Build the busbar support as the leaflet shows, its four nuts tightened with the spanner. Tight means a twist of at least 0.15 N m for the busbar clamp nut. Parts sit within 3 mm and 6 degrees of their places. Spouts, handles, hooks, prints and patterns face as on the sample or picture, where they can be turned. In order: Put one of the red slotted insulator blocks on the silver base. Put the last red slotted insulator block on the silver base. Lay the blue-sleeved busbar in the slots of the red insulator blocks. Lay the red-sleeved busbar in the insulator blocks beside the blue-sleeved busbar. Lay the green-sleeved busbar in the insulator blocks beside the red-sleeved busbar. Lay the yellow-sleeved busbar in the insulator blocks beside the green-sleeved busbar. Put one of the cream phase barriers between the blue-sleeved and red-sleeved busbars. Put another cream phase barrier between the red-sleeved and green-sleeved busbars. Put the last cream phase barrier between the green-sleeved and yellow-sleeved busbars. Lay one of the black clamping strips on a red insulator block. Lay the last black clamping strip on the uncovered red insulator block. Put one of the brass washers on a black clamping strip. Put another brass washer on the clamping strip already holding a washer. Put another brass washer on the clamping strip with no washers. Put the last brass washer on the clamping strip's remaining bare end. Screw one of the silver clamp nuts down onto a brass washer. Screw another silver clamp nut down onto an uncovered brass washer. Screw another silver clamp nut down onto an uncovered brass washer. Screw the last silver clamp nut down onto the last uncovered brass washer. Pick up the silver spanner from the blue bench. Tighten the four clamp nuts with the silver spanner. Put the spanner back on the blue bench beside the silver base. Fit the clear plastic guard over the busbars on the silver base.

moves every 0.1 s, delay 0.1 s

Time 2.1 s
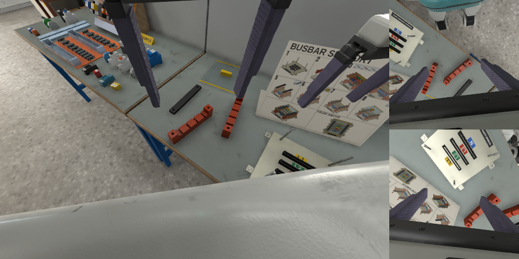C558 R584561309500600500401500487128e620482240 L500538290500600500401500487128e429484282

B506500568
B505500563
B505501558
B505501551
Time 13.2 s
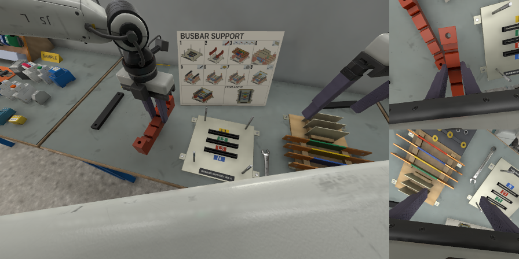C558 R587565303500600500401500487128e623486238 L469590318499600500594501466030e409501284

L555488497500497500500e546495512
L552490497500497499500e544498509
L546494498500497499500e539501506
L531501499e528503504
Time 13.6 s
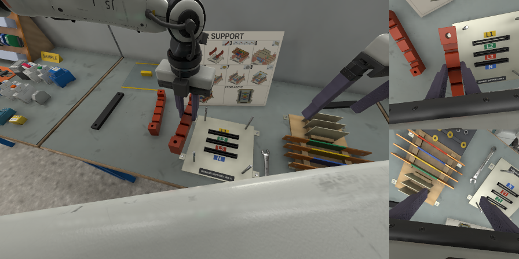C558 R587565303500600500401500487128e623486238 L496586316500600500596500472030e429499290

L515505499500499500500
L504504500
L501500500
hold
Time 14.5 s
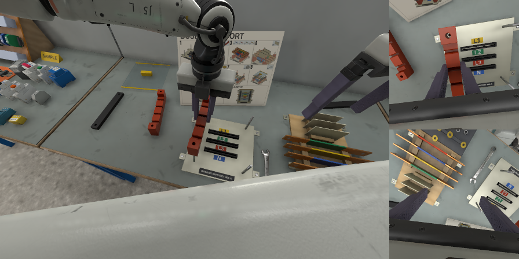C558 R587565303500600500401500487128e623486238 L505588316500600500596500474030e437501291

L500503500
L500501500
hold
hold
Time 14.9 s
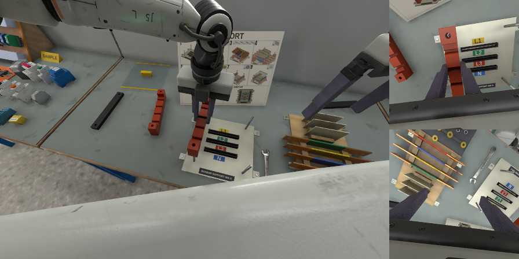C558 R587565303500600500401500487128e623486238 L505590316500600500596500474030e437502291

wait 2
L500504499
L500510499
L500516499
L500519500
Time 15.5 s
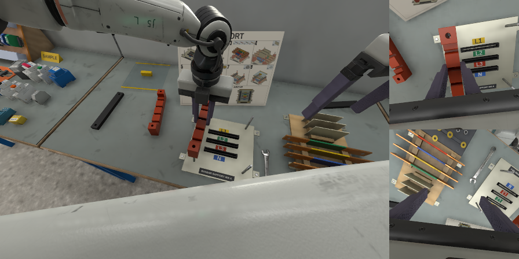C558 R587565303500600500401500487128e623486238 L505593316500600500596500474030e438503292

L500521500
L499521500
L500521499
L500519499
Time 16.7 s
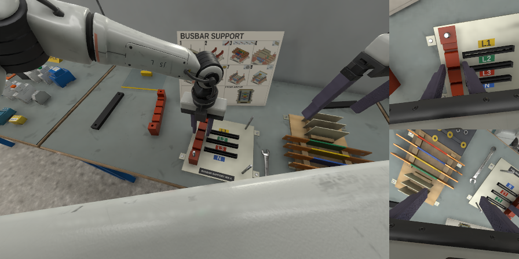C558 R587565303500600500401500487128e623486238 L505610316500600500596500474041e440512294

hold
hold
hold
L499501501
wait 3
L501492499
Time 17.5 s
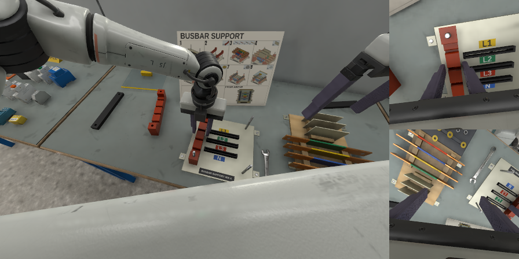C558 R587565303500600500401500487128e623486238 L505610316500600500596500474041e440513294

L499483499
L490476497
L479474493
L462479487
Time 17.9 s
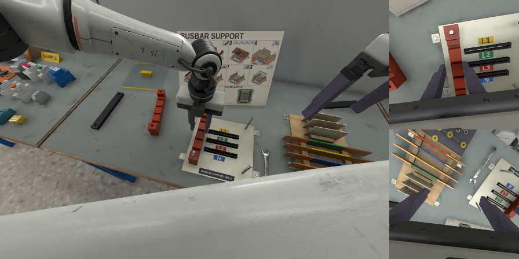C558 R587565303500600500401500487128e623486238 L502602315500600500596500474041e437508293

L448487482
L442491480e446484480
L441491479e447486475
L442491479e447490471
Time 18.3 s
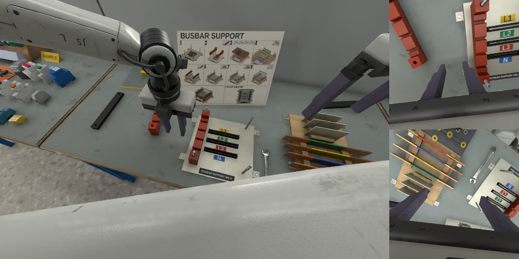C558 R587565303500600500401500487128e623486238 L483597309500600501596500474041e416500287

L442491479
L441491479
L441491479
L441492480
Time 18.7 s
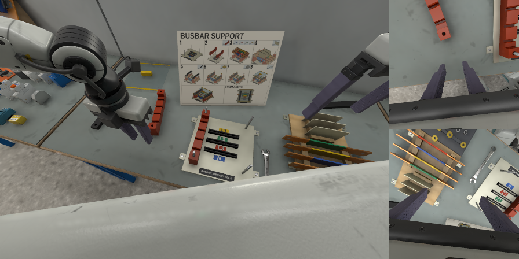C558 R587565303500600500401500487128e623486238 L454592298501600501596500474041e392498272

L440492480e457511446
L441491479e459523442
L441491479e464532439
L440492479e473536439
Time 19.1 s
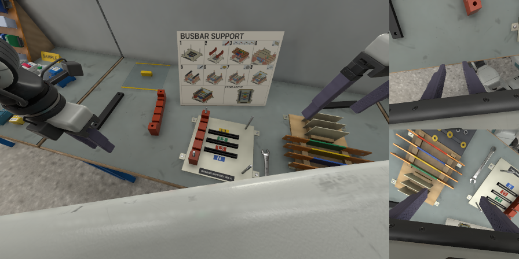C558 R587565303500600500401500487128e623486238 L428588290501600501596499474041e371505247

L441491480e481540442
L443491481
L447493482
L460495486
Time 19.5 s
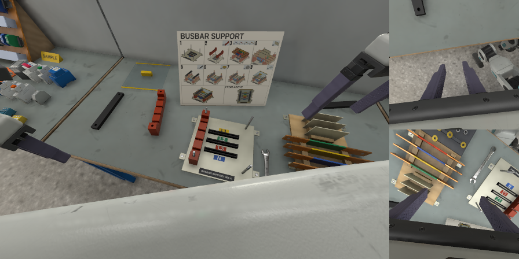C558 R587565303500600500401500487128e623486238 L403584281501600501596499474041e361522221

L474497491
L487498496
hold
hold
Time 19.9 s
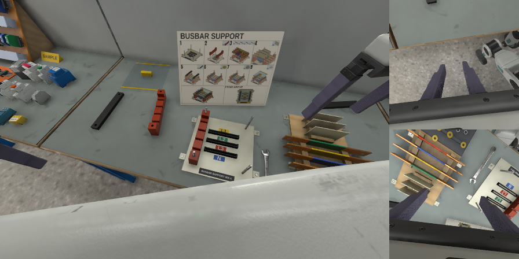C558 R587565303500600500401500487128e623486238 L394583278500600500596500474041e361530211

hold
hold
R501500500
R502501499500501500500
R503501498500502501500
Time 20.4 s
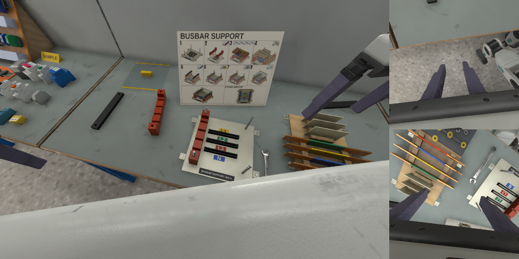C558 R587565303500600500401500487128e623486238 L394583278500600500596500474041e361529212

R504502497500503502500e506509494
R504503496500504503500e509514493
R504504496500505503500e510516492
R504505495500506504500e510518491
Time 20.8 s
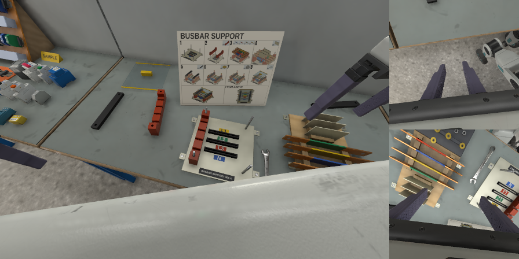C558 R589566302497600500400497492128e625489235 L394583278500600500596500474041e361529212

R503507495500506504500e511521491
R501508495500505505500e511524494
R499509495499504505500e511527496
R496510496499504505500e510529499
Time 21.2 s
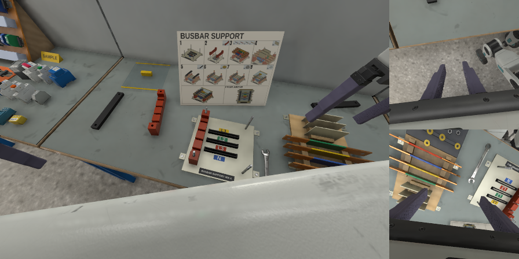C558 R590569300490599501401490501128e630499232 L394582278500600500596500474041e361529212

R493511497498503505500e510530502
R490511498498502505500e508530507
R487511499498500504500e507530510
R485510501499499503500e505528513
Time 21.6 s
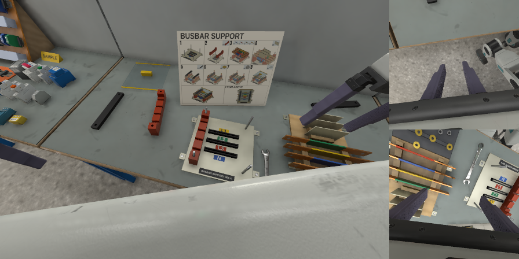C558 R587573298482598500402482506128e634512232 L394582278500600500596500474041e361529212

R483508502499498502500e503526518
R483506503498497501500e501523523
R483505504499496500500e500518524
R484504505500496498500e499514524
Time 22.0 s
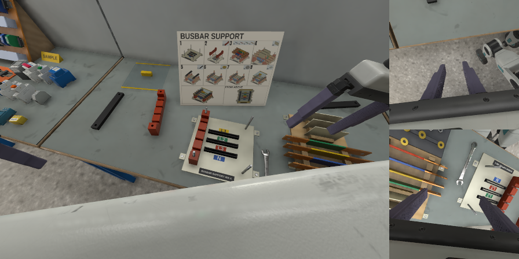C558 R580577299479598497402479503128e636523240 L394583278500600500596500474041e361529212

R485501505500496497500
R486500505500495496500
R489499506501495495500e495502523 Le500501500
R491498506502496495500e493498520
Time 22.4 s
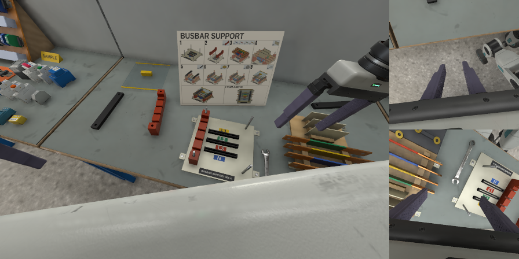C558 R573578301483598495402483496128e634529251 L394582278500600500596500474041e361529212

R493496506503496494500e494495520 Le500501500
R495496506502497494500e493496518
R497496506502498494500e494494514
R498497504502498495500e494493512
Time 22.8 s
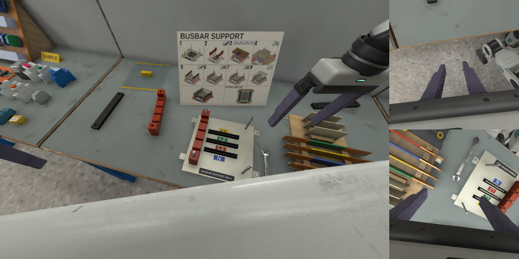C558 R570577304492600498401492490128e632527260 L394583278500600500596500474041e361530212

R498496503502498496500e496495509
R499497502501499497500e497495506
R500498502e498498504
R500499501500500499500e499498502
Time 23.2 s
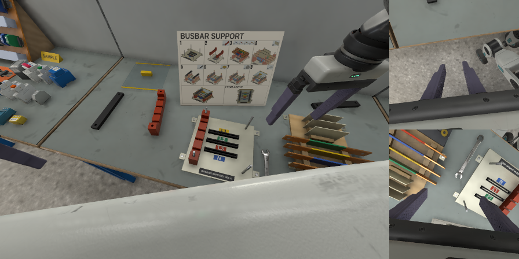C558 R569575306499600500401499488128e630525264 L394582278500600500596500474041e361530212

Re500499501
hold
hold
hold
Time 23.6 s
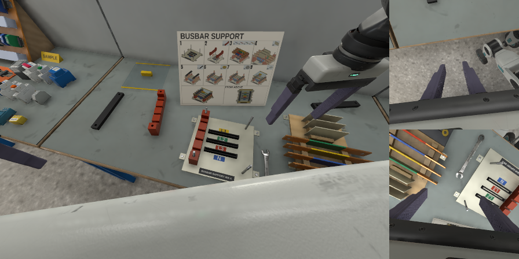C558 R569575306500600500401500488128e629524265 L394583278500600500596500474041e361530212

R492502502500500500460
R481504505500500500460
R466507510500501500460
R453510514500503500500
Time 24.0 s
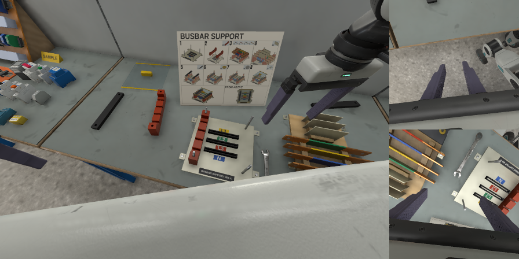C558 R565576307500600500401500488128e627524269 L393583278500600500596500474041e361530212

R446511516501503500460
R442512516501502501460e459495545
R441512517500503501477
R441512517500503501500
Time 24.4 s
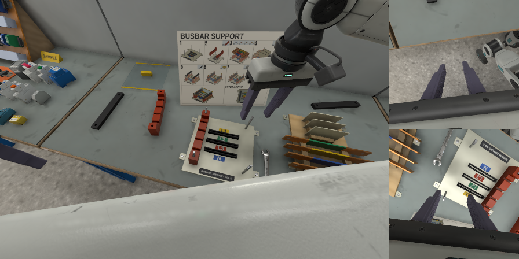C558 R542581314501600500400501491054e612522289 L394583278500600500596500474041e361530212

R441513517501503501500
R441512517501503501500
R441512517501502501500
R441512518501502501500
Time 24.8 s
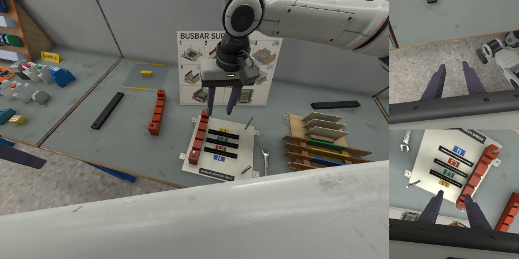C558 R516586321501600499400501496052e589523305 L394582278500600500596500474041e361530212

R442514518501503501500e445503512
R442515517501503501500
R441514518501503501500
R442515518501503501500
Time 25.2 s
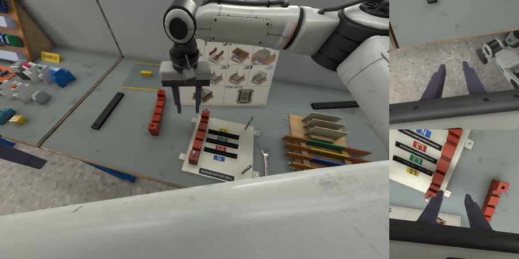C558 R490593329501600499400501500052e563526311 L394583278500600500596500474041e361530212

R445516517501502501500
R450514516501502501500
R463510512
R477506508502501501500
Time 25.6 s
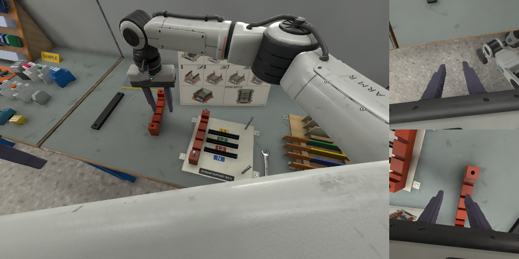C558 R466599336501600499400501504052e535530308 L394583278500600500596500474041e361530212

R490503505
R498501503
R500500502
hold
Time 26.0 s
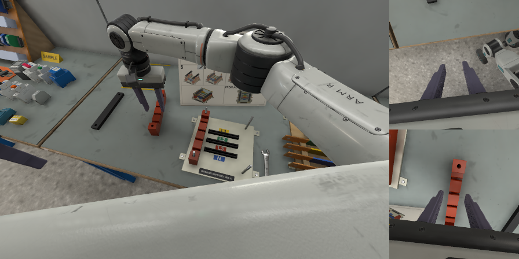C558 R460601338500600500400500505052e527532305 L394583278500600500596500474041e361530212

R500501500
R500506501
R499513503
R499517502
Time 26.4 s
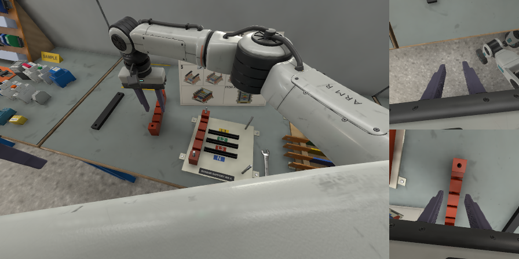C558 R460603339500600501400500505052e527532305 L394583278500600500596500474041e361530212

R500518500e499506499
R500517500
R500514500
R500508500
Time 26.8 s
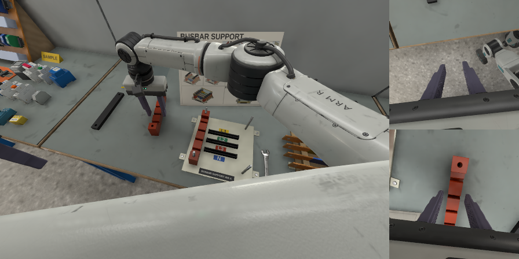C558 R459611339500600501400500505052e526536304 L393583278500600500596500474041e361530212

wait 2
R500500500500500500460
R500500501500500500460
R500500500500500500460
R500500500500500500460
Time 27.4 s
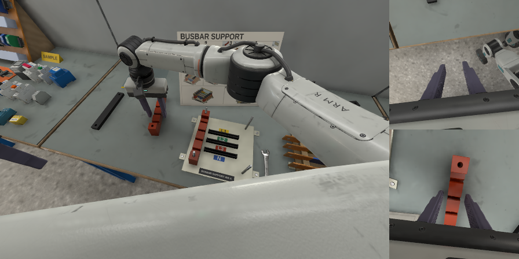C558 R459612339500600501400500505046e526537304 L394583278500600500596500474041e361530212

R500500500500500500470
hold
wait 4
R500492500
R501483497
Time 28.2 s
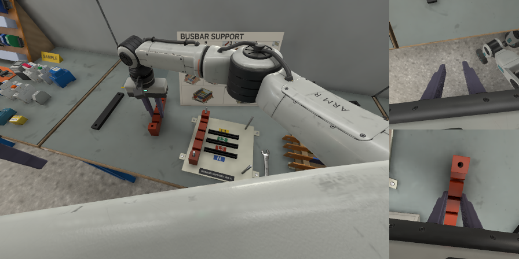C558 R459612339500600500400500505030e526537304 L394583278500600500596500474041e361530212

R505475483500501500500
R511472466500502500500
R519472455500503501500e538483514 Le500501500
R527474452499504500500e541483511
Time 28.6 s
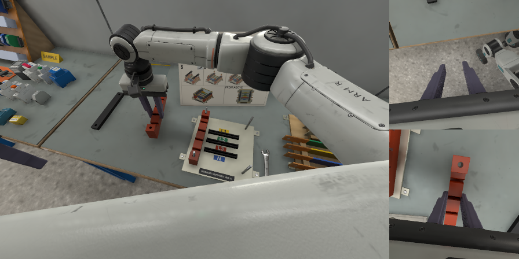C558 R463602329500600501400500507030e533532307 L394583278500600500596500474041e361530212

R536476454499503499500e541487509
R541476459499503500500e542487506 Le500499500
R547477466499503500500e544486503
R551479471499503499500e547489500
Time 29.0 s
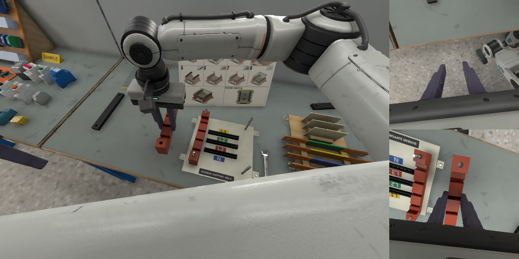C558 R479592309499600501401499512030e552526311 L394583278500600500596500474041e361529212

R554482477499504499500e552492497
R559489481499504499500e554494492
R560494485500504500500
R561497489500504500500
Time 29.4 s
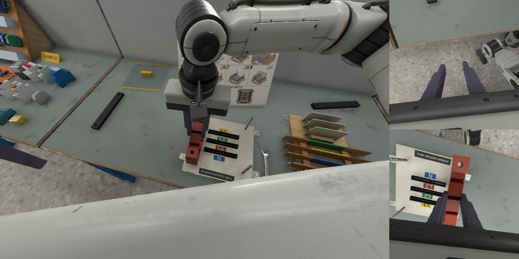C558 R503586299499600501402499518030e575522309 L394583278500600500596500474041e361530212

R562498492499503499500
R562499495499503499500
R560499497500504499500
R554500498500503499500
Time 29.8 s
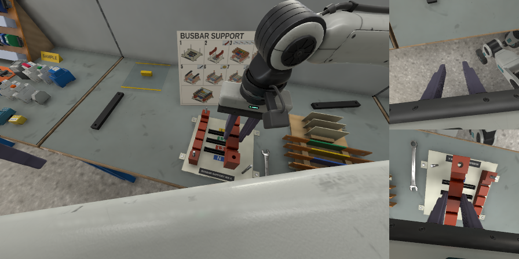C558 R530585296499600500403499523030e603524297 L394582278500600500596500474041e361530212

R537504500500502499500
R520507501
R508505501
hold
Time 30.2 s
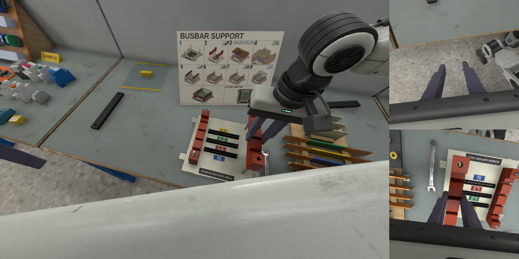C558 R544588296500600500403500526030e618526283 L394582278500600500596500474041e361530212

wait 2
R500500500
R500502500
R500504500
R500504500
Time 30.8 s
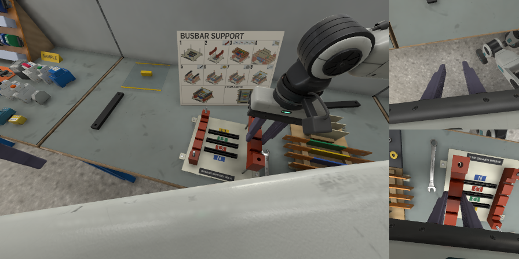C558 R545589296500600500403500526030e619527283 L394582278500600500596500474041e361530212

hold
hold
hold
R500504501
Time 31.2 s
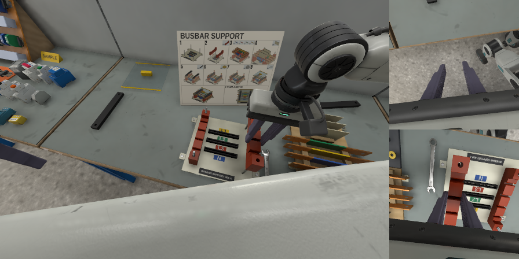C558 R545590296500600500403500526030e619528283 L394582278500600500596500474041e361530212

R500510500e502502499
R500516500e501503500
R500520500e500507499
R500521500e500508500
